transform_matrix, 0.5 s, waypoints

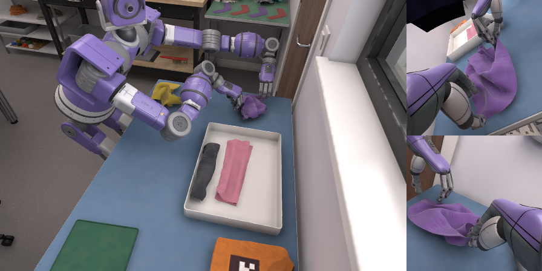R 525 132 54, 22 15 -96, 97 -10 21, 0, tips 13 41 125, 22 49 125, 3 49 126, -13 47 121. L 631 281 38, 1 -7 -100, -10 99 -7, 45, tips 15 -17 124, 21 -76 125, 4 -77 125, -12 -77 121. Base. Camera 579 -829 762, -15 71 -69, 97 23 3
right matrix: 0.065 0.973 0.222 0.525 0.984 -0.099 0.150 0.132 0.168 0.208 -0.964 0.054; gripper: 0.000; thumb: 0.013 0.041 0.125; index: 0.022 0.049 0.125; middle: 0.003 0.049 0.126; ring: -0.013 0.047 0.121
left matrix: -0.995 -0.099 0.009 0.631 -0.100 0.993 -0.070 0.281 -0.002 -0.070 -0.998 0.038; gripper: 0.045; thumb: 0.015 -0.017 0.124; index: 0.021 -0.076 0.125; middle: 0.004 -0.077 0.125; ring: -0.012 -0.077 0.121
base: 0.000 0.000 0.000

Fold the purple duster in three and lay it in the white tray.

right thumb: 0.020 0.081 0.102; index: 0.018 0.026 0.113; middle: 0.006 0.034 0.118
left matrix: -0.995 -0.102 0.007 0.630 -0.102 0.992 -0.068 0.282 0.000 -0.069 -0.998 0.029; index: 0.021 -0.077 0.126; ring: -0.012 -0.076 0.122
